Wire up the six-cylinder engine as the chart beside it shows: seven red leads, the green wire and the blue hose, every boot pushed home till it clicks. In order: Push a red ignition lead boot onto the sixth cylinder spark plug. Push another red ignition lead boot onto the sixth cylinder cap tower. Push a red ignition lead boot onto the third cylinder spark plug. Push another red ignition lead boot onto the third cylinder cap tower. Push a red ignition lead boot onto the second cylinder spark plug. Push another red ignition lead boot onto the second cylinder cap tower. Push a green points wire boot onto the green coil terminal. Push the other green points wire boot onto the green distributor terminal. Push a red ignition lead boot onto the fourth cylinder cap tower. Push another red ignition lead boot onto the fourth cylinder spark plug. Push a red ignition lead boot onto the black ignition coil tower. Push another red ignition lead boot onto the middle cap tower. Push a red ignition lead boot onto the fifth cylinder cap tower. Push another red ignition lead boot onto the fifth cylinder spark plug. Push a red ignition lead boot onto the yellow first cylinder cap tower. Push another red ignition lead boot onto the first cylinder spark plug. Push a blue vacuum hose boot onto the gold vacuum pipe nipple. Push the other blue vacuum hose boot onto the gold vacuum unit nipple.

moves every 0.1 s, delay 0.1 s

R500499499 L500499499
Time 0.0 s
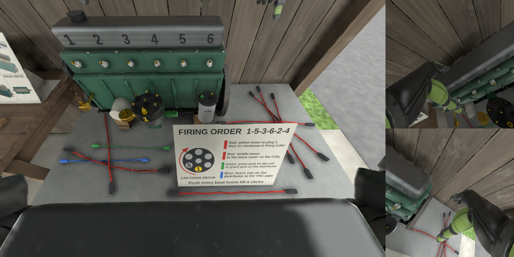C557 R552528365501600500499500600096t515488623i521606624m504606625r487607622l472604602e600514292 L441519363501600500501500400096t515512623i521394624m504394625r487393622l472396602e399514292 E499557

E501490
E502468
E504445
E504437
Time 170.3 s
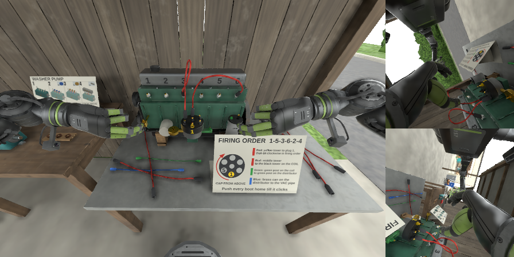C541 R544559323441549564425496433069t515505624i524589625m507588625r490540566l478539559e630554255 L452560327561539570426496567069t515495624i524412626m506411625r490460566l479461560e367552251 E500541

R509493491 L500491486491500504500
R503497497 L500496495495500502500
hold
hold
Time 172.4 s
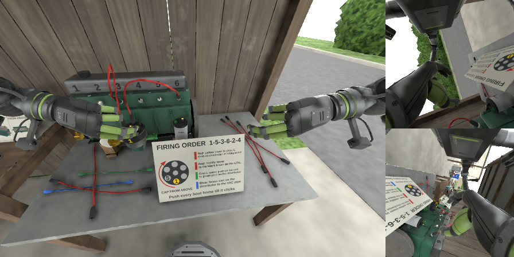C541 R548557320442550565425500434069t515505624i524589625m507588625r490540566l478539559e632553248 L452557321558549564426500567069t515495624i524412626m506411625r490460566l479461560e367551250 E500541

B512433474
B512434475
B512435475
B511437476
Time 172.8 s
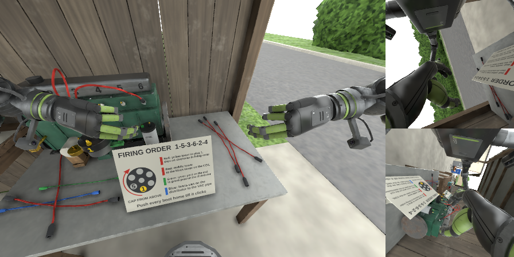C541 R548557320442550565425500434069t515505624i524589625m507588625r490540566l478539559e632553248 L452557321558550564426500567069t515495624i524412626m506411625r490460566l479461560e366551250 E500541

B510440477
B510443478
B510448480
B509452482
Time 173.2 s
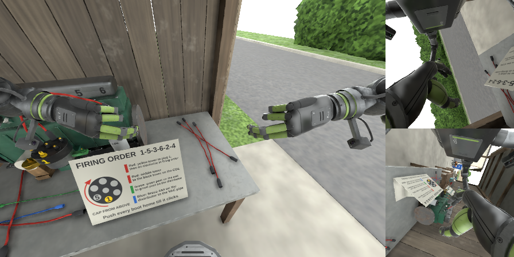C541 R548557319442550565425499434069t515505624i524589625m507588625r490540566l478539559e631553248 L452557321558550564426500567069t515495624i524412626m506411625r490460566l479461560e366551250 E500541

B508456483
B507462485
B506468488
L498499498 B505474490
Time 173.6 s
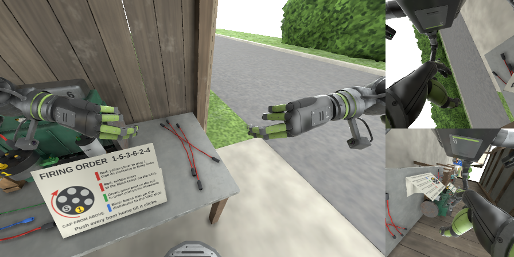C541 R548557320442550565425499434069t515505624i524589625m507588625r490540566l478539559e631553248 L452557321558550564426500567069t515495624i524412626m506411625r490460566l479461560e366551250 E500541

B504481493
B503488495
B501494498
hold
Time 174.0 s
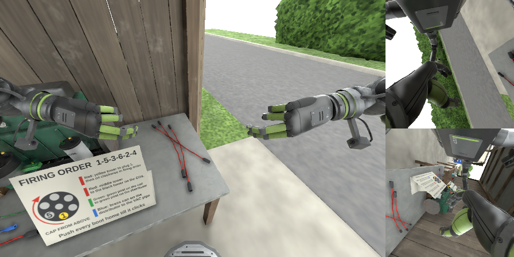C541 R547557320442550565425499434069t515505624i524589625m507588625r490540566l478539559e631553249 L451557321558550564426500567069t515495624i524412626m506411625r490460566l479461560e365551250 E500541

hold
hold
hold
hold
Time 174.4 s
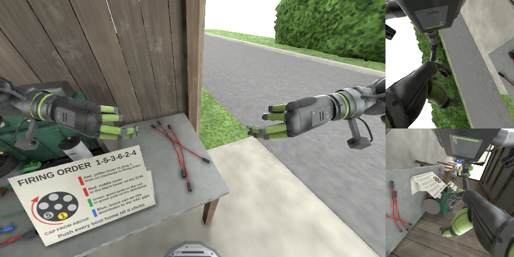C541 R548557320442550565425500434069t515505624i524589625m507588625r490540566l478539559e632553249 L452557321558549564426500567069t515495624i524412626m506411625r490460566l479461560e367551251 E500541

L503502498500497496500t500490500i500508500m500510501
L505506496500494491500t500488500i500511500m500512501
L510514494499492488500t500489500i500511500m500512500
L516522492497490486500t500490500i500511500m500507500
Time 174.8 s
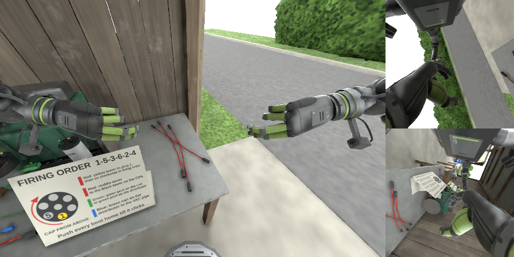C541 R548557320442550565425500434069t515505624i524589625m507588625r490540566l478539559e632553248 L453559320558546567423505564054t515488624i524418626m506419626r490460566l479461560e366552247 E500541

L523529493495490486500t500492500i500506500m500506500
L527533495493491486500t500497500i500505500m500505500
L529536499491491487500t500501500m500501500
L531539503489491488500t501495499i499504499m500503499r500500499l500500499
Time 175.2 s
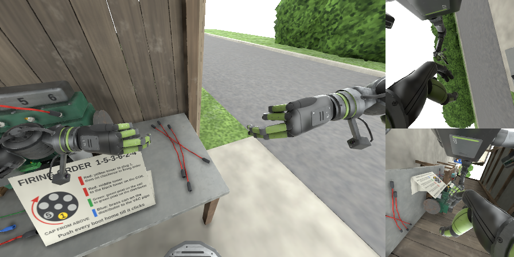C541 R548557320442550565425500434069t515505624i524589625m507588625r490540566l478539559e632553249 L462570319557539572418525551035t515478625i524428626m506428626r490460566l479461560e365554243 E500541

L531540506488492490500t500500499i500501500m500501500r501500500l500501500
L530540509487492491500t500495499i500502499m500504499r500500499l500500499
L528538512486492492500t500501500i500499500m501500500r500500501l500500501
L527537515485492494500t500500501m500499500
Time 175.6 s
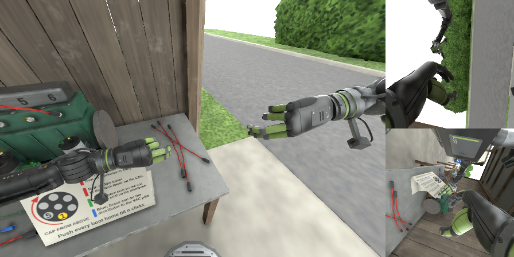C541 R548557320442550565425500434069t515505624i524589625m507588625r490540566l478539559e632553248 L475588321554544572418546534031t515476624i524431625m506430625r491460566l479461559e368563255 E500541

L527535517484493495500
L525533520484493495500i500499500
L524531522484492496500
L522530522484492497500
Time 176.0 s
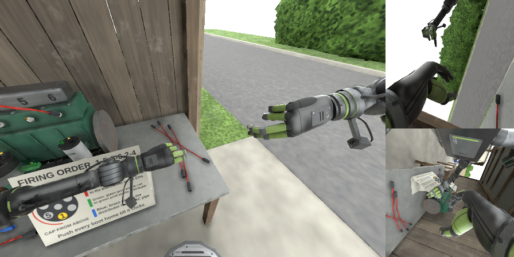C541 R548557320442550565425500434069t515505624i524589625m507588625r490540566l478539559e632553248 L487605328551556565419558512032t515477625i523430625m506430625r490460567l479461560e377581266 E500541

L521529523483493498500e527527520
L520527524483493499500e527522520
L518526524484492500500e527517521
L517525525484492500500e526512521
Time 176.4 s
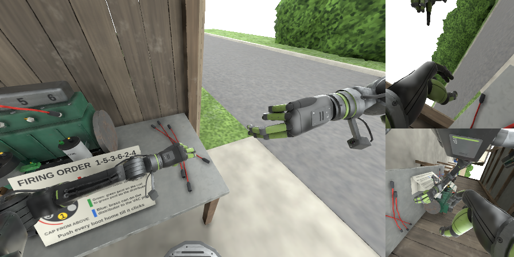C541 R548557320442550565425500434069t515505624i524589625m507588625r490540566l478539559e632553248 L496619338546570554421560488032t515477625i523430625m506430625r490460567l479461560e388593275 E500541

L515524525484492501500e526509521
L514523524484492501500
L513522523484492502500
L512521523484492502500
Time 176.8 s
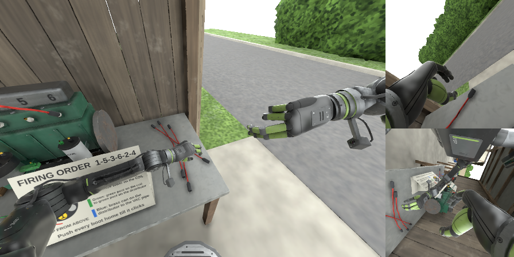C541 R548557320442550565425500434069t515505624i524589625m507588625r490540566l478539559e631553248 L503631348539583540423553465032t515476625i523430625m506430625r490460567l479461560e400597284 E500541

L511521522484492502500
L510521522484492503500
L508519521485492504500
L507518519485491504500
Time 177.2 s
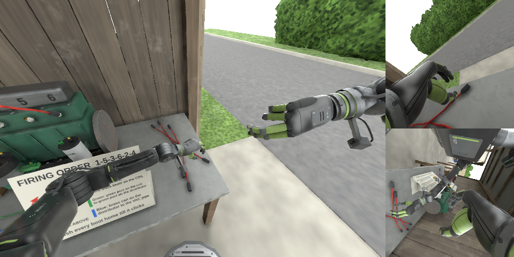C541 R548557319442550565425500434069t515505624i524589625m507588625r490540566l478539559e631553248 L508641358532592522427539444032t515476625i523430625m506430625r490460567l479461560e412596293 E500541

L506518517485491504500
L506517515485491504500
L504516512486492504500
L503514508488493504500
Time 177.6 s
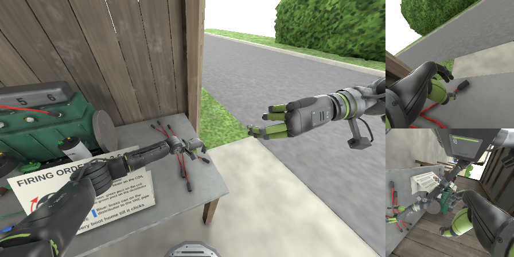C541 R548557319442550565425500434069t515505624i524589625m507588625r490540566l478539559e631553248 L511650365524597504434519428032t515476625i523430625m506430625r490460567l479461560e424594300 E500541

L501511504491494504500
L500507502494495503500
L499503501497497502500
hold
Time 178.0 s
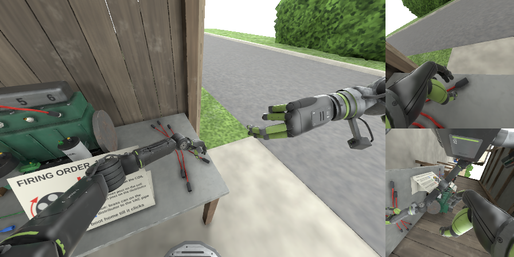C541 R548557319442550565425500434069t515505624i524589625m507588625r490540566l478539559e631553248 L512655367519598491440504420032t515476625i523430625m506430625r490460567l479461560e432594302 E500541

L499498499500500500500
hold
L499499499
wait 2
L498499499
hold
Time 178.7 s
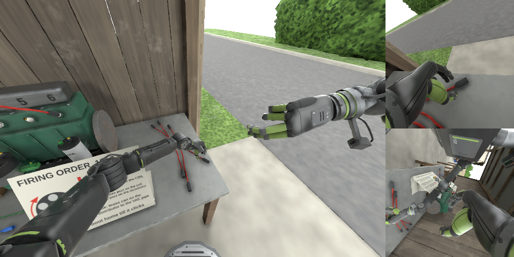C541 R548557319442550565425500434069t515505624i524589625m507588625r490540566l478539559e631553248 L512655367519598490441503420032t515476625i523430625m506430625r490460567l479461560e433593302 E500541

hold
hold
L508506498
L515513496500499500500
L516515495
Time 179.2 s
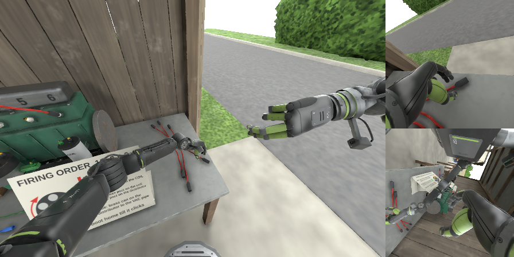C541 R548557319442550565425500434069t515505624i524589625m507588625r490540566l478539559e631553248 L513657367519598490441503420032t515476625i523430625m506430625r490460567l479461560e434594302 E500541

L511513497501498500500
L506511497
L503508497
L501504499
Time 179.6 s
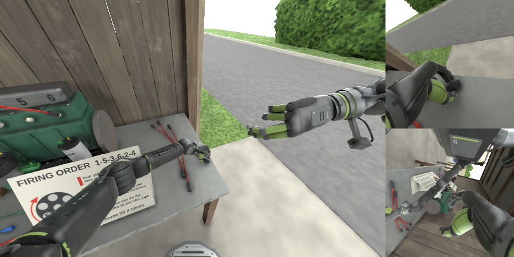C541 R547557319442550565425499434069t515505624i524589625m507588625r490540566l478539559e631553248 L518663365519598491442503418032t515476625i523430625m506430625r490460567l479461560e440597301 E500541

L500501499
hold
hold
L499499499
L499501499
